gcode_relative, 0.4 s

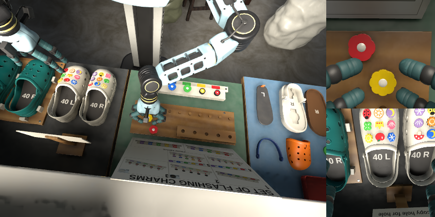R 466 -212 239, 0 0 -100, 0 100 0, 112, tips 19 -66 131, 19 66 131, -19 66 131, -19 -66 131. L 543 140 36, 33 2 -94, 5 -100 -1, 33, tips 19 25 109, 19 -25 109, -19 -25 109, -19 25 110. Base. Camera 735 189 710, -36 1 -93, -15 99 6

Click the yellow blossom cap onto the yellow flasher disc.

T1 G91 G1 X-0.3 Y0.2 Z0.2
T2 G91 G1 X-0.2 Y-0.5 Z-1.4 A0.2 B0.4 C0.1 S33.1
